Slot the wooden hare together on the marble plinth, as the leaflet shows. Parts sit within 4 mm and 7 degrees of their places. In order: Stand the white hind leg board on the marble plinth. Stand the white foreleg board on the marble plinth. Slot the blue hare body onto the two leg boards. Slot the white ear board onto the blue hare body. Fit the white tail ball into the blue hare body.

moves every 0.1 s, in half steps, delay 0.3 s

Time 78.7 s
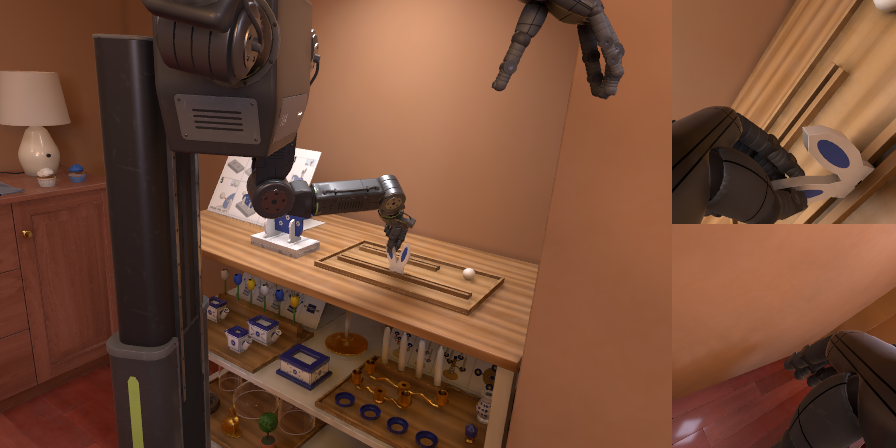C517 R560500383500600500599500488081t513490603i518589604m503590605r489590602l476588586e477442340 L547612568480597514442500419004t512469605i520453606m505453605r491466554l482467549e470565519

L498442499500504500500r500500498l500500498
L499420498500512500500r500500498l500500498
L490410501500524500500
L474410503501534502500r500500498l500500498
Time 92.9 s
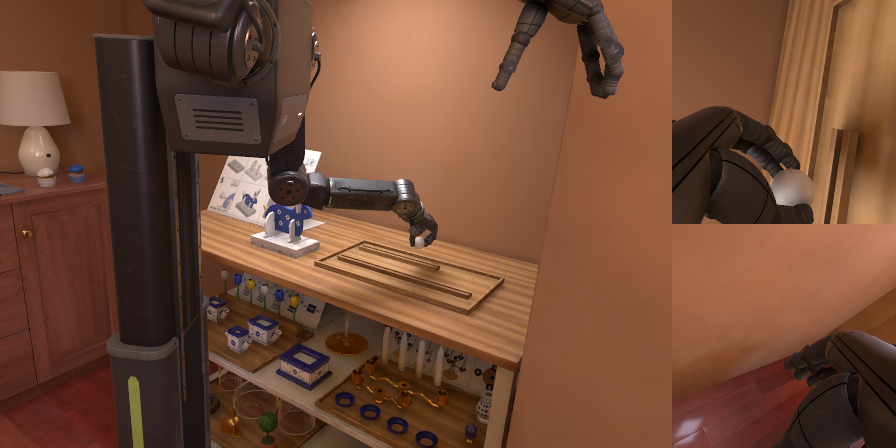C517 R560500383500600500599500488081t513490603i518589604m503590605r489590602l476588586e477442340 L566610581488589545408507461025t513480604i520444605m505441605r492465547l482465543e478561534

L402474601479474492500
L399474596479474493500
L395476592479474493500
L390478588479474493500
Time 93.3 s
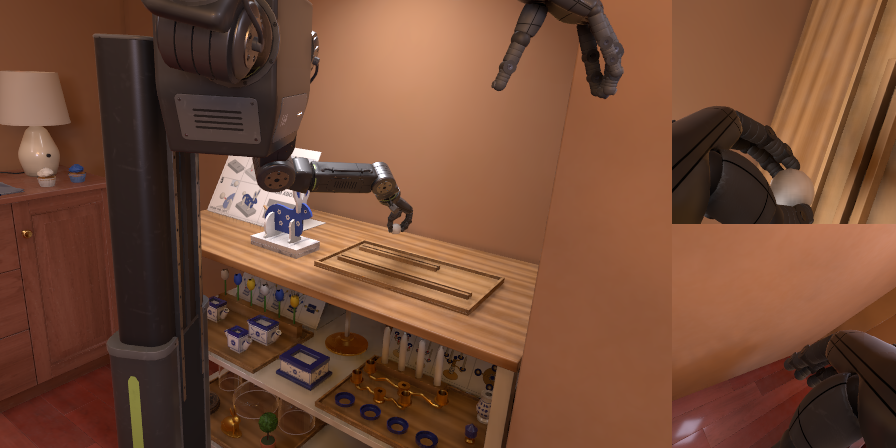C517 R560500383500600500599500488081t513490603i518589604m503590605r489590602l476588586e477442340 L551606598487594531415506448025t513480604i520444605m505441605r491465547l482465543e469556543

L387478585479474492500
L383478579479476492500
L379478572479476492500
L376480567479476493500
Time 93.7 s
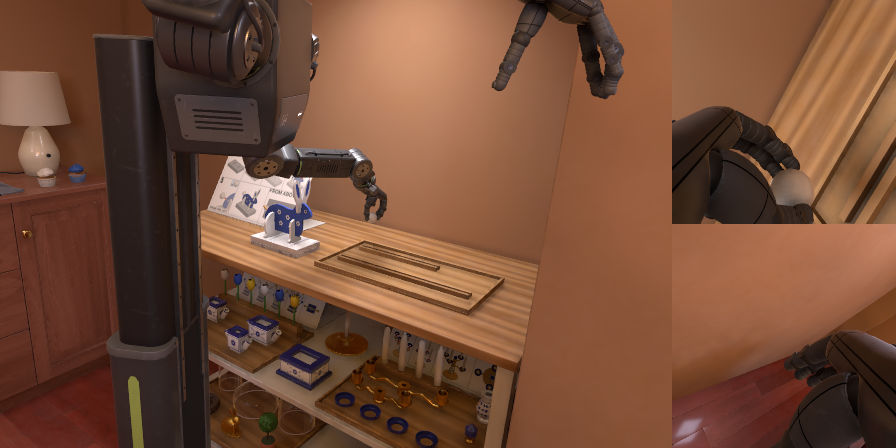C517 R560500383500600500599500488081t513490603i518589604m503590605r489590602l476588586e477442340 L534602613488598517424502435025t513480604i520444605m505441605r491465547l482465543e461549549

L372482562479474493500
L370484554479474492500
L368484548479474492500
L365486543479474492500
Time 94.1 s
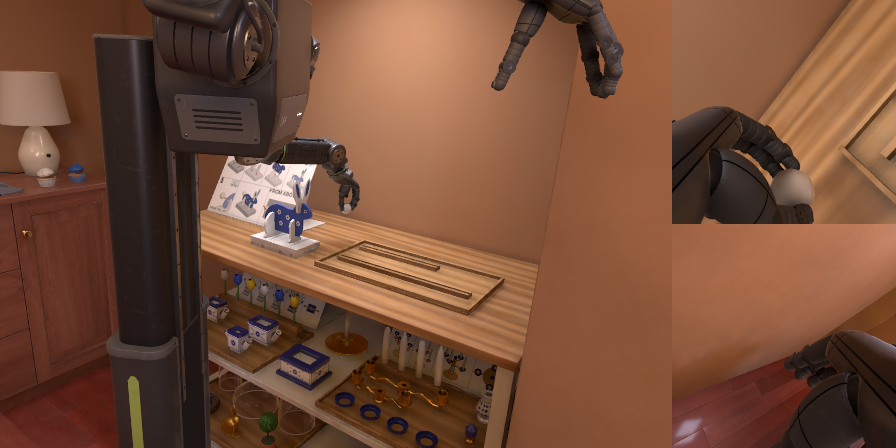C517 R560500383500600500599500488081t513490603i518589604m503590605r489590602l476588586e477442340 L512599626491600501435495424025t513480604i520444605m505441605r491465547l482465543e451541554

L363488537479474493500
L361488530479476493500
L361490523479476493500
L361492517477476492500
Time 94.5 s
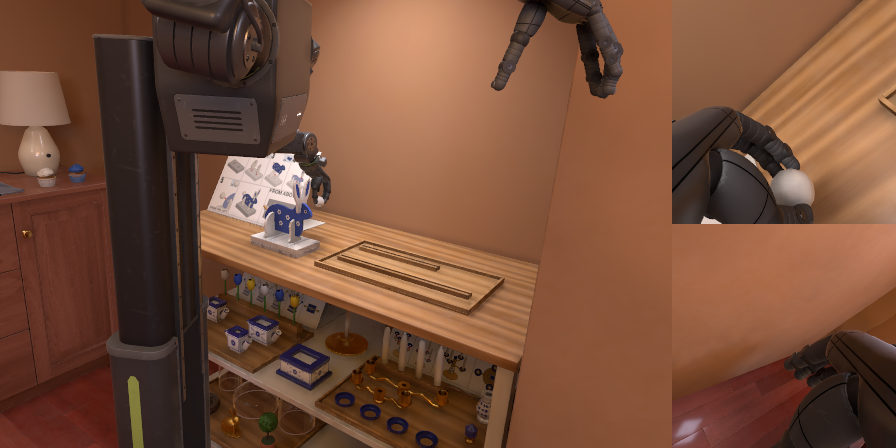C517 R560500383500600500599500488081t513490603i518589604m503590605r489590602l476588586e477442340 L490597634497599488446488417025t513480604i520444605m505441605r491465547l482465543e446536555

L360496511477474494500
L368500503479476493500
L376504496482478495500
L403510488484482496500
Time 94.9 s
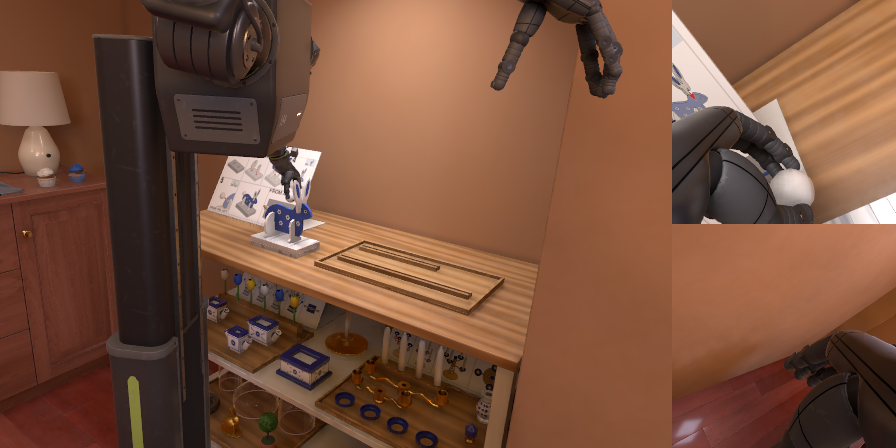C517 R559500383500600500599500488081t513490603i518589604m503590605r489590602l476588586e477442340 L470596637503597476456480413025t513480604i520444605m505441605r491465547l482465543e444532557

L432516482487484498500
L462518482491490498500
L482512487496494499500
Lt500492499i499504499m500506498r500499499
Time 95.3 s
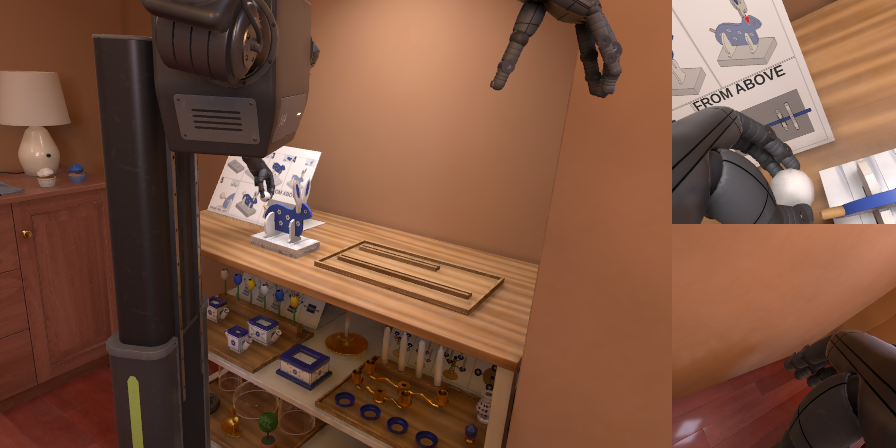C517 R559500383500600500599500488081t513490603i518589604m503590605r489590602l476588586e477442340 L450597636511593466467471410025t513480604i520444605m505441605r491465547l482465543e445527561

hold
Lm500505498
hold
hold
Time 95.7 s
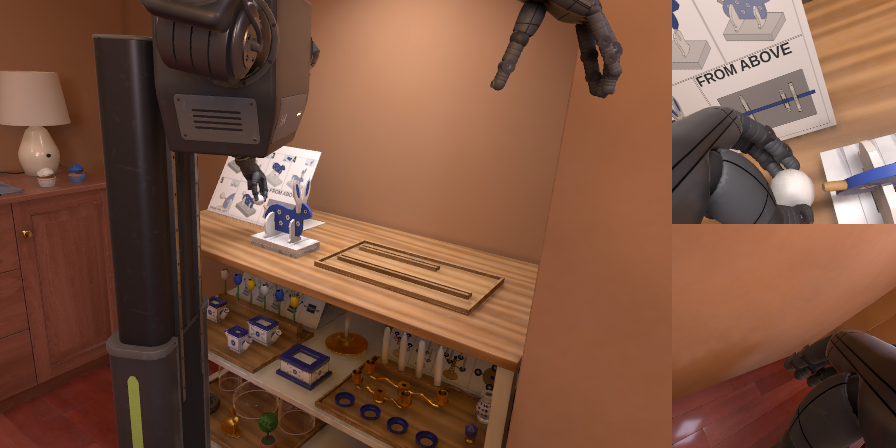C517 R559500383500600500599500488081t513490603i518589604m503590605r489590602l476588586e477442340 L447599635512593465469470410026t512481604i520444605m505441605r491464547l482465543e445527561

hold
hold
L501498498
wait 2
Lt501490498
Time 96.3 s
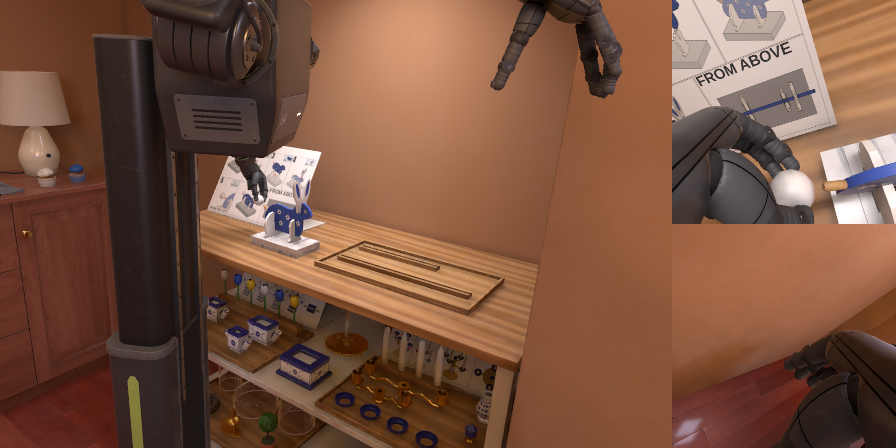C517 R559500383500600500599500488081t513490603i518589604m503590605r489590602l476588586e477442340 L447599635512593465469470410026t512481605i520444605m505441605r491464547l482465543e445527561

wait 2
L501500498
L505502496
L509504493
L510506493
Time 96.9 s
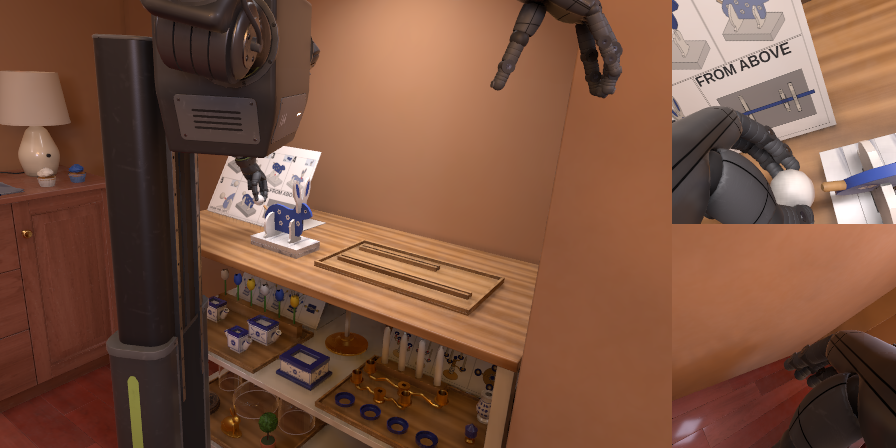C517 R559500383500600500599500488081t513490603i518589604m503590605r489590602l476588586e477442340 L448599635512593465469470410026t512481605i520444605m505441605r491464547l482465543e445528561

L512506490
L512506490
L510506491
L510508491
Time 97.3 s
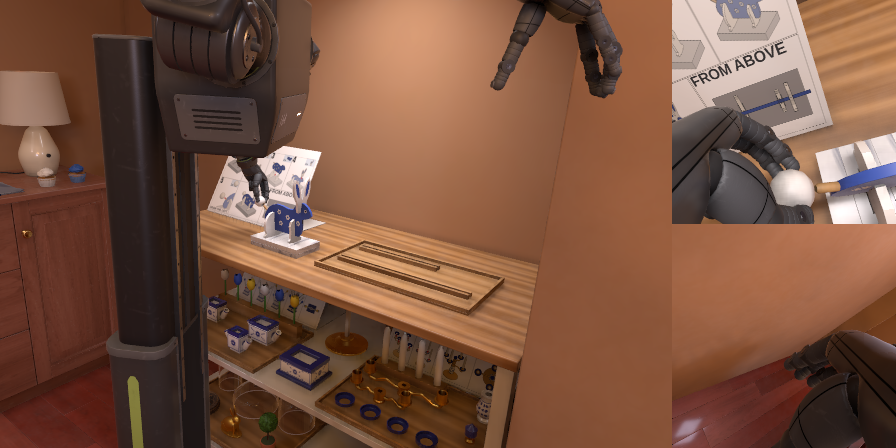C517 R559500383500600500599500488081t513490603i518589604m503590605r489590602l476588586e477442340 L449600634512593464469469410026t512481605i520444605m505441605r491464547l482465543e445528560

L510508491
L510508491
L510506491
L510506491
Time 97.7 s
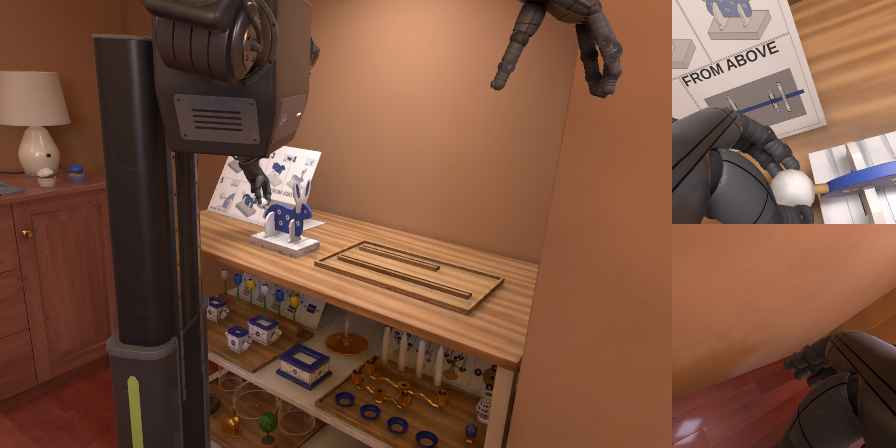C517 R559500383500600500599500488081t513490603i518589604m503590605r489590602l476588586e477442340 L451601633512593465469470410026t512481605i520444605m505441605r491464547l482465543e444530558

L509506493
L507504494
L503502497
hold
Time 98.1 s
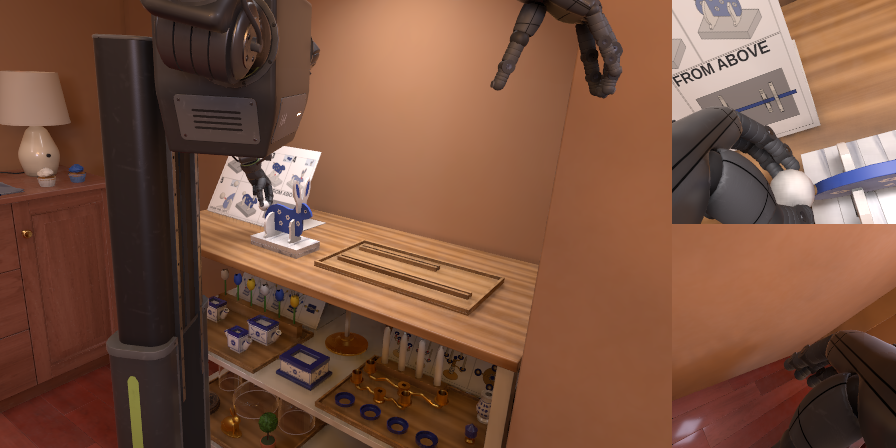C517 R559500383500600500599500488081t513490603i518589604m503590605r489590602l476588586e477442340 L452602631512593465469470410026t512481605i520444605m505441605r491464547l482465543e443532557

hold
Lt501491498m500504499
Lt501496499i500502499m500502499
L500498500t500501500i500499500m500499500
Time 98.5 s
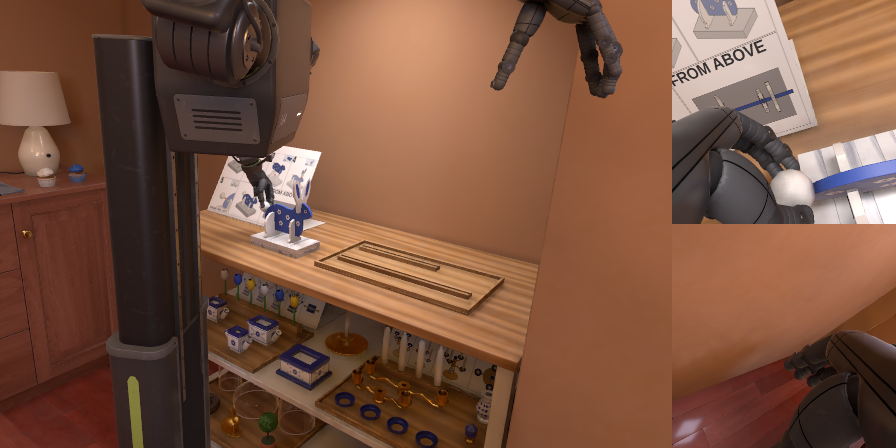C517 R559500383500600500599500488081t513490603i518589604m503590605r489590602l476588586e477442340 L453603631512593465469470410026t512481605i520444605m505441605r491464547l482465543e443532556

L500496500
L498494501t500501500i500498500m500498500
L495478506t500502500i500498500m500498500
L496456514t500503500i500496500m500497500
L503430526t500508500i500490500m500492500r500500501l500502502
L516416535t500506500m500493500r500502505l500502504
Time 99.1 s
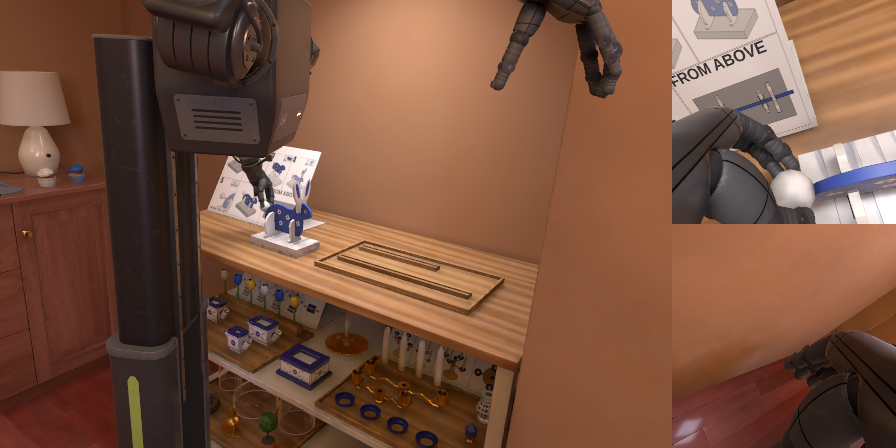C517 R559500383500600500599500488081t513490603i518589604m503590605r489590602l476588586e477442340 L453603631512593465469470410029t512483605i520442605m505440605r491464547l482465543e443532556

L542420536r500501504l500501503
L564432534r500501506l500499504
L565446529r500501504l501500504
L550456523
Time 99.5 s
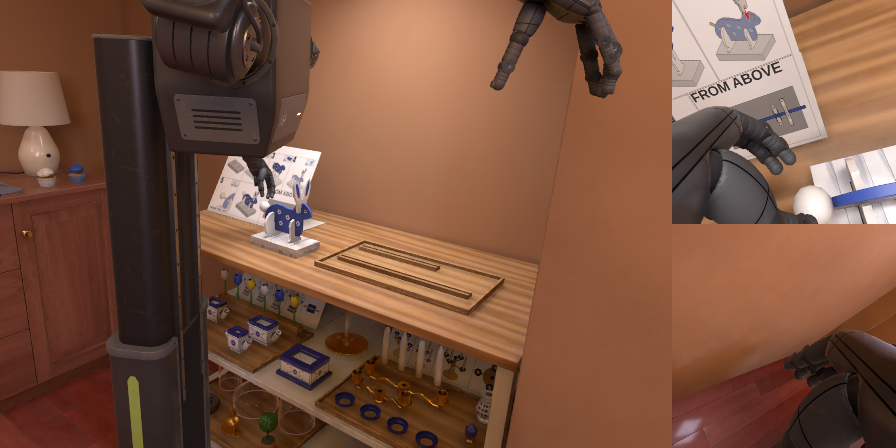C517 R559500383500600500599500488081t513490603i518589604m503590605r489590602l476588586e477442340 L453593635512593465469470410043t512489605i520434605m505433605r491465548l482467544e441528558

L529472515r500500502
L514484506500500500500r500500501
hold
L499496498
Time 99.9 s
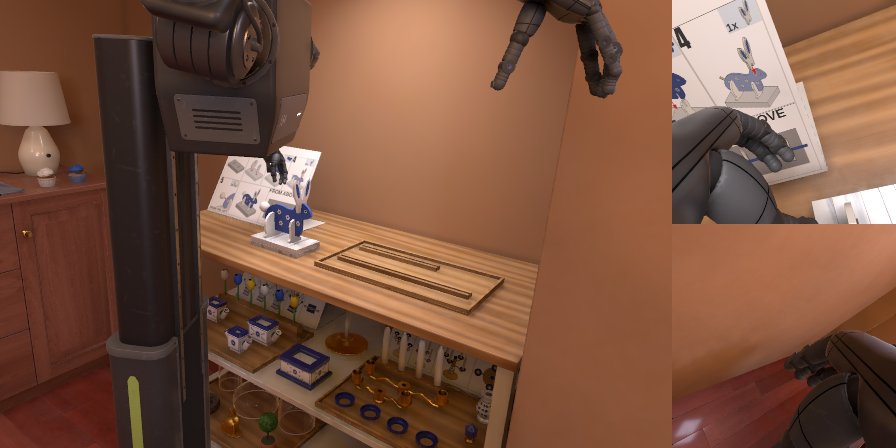C517 R560500383500600500599500488081t513490603i518589604m503590605r489590602l476588586e477442340 L463584640512593464469469410046t512490605i520432605m505431605r492466554l482467549e444524562

hold
hold
hold
hold
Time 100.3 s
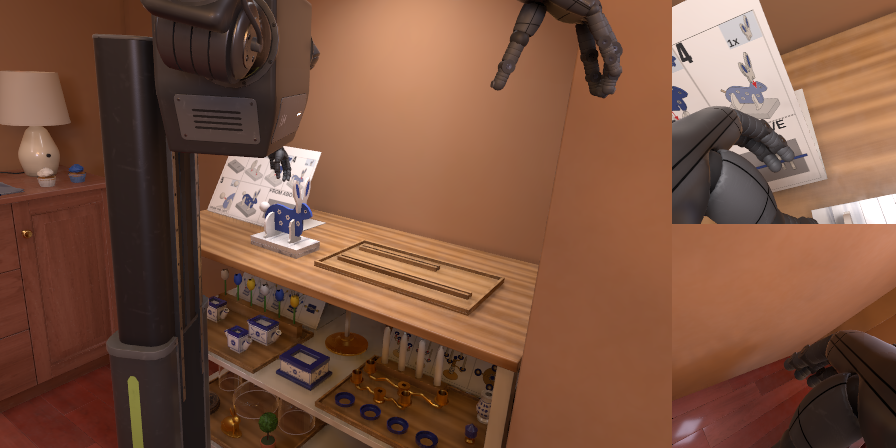C517 R559500383500600500599500488081t513490603i518589604m503590605r489590602l476588586e477442340 L465582641512593464469469410046t512490605i520432605m505431605r492466555l482467550e445523563

hold
hold
hold
hold
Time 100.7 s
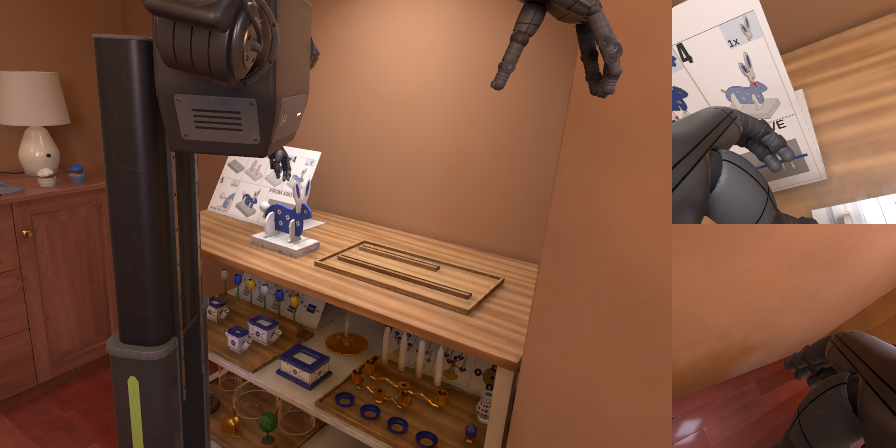C517 R560500383500600500599500488081t513490603i518589604m503590605r489590602l476588586e477442340 L465582641512593464469469410046t512490605i520432605m505431605r492466555l482467550e445523563

hold
hold
hold
hold
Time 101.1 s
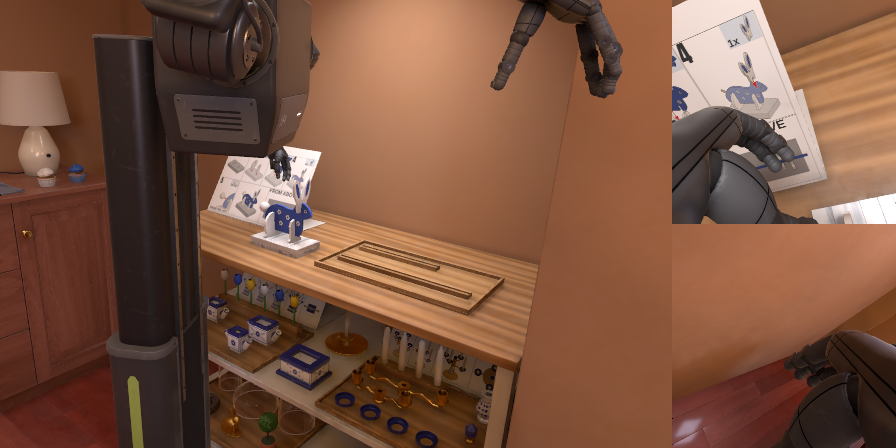C517 R559500383500600500599500488081t513490603i518589604m503590605r489590602l476588586e477442340 L465582641512593464469469410046t512490605i520432605m505431605r492466555l482467550e445523563

done
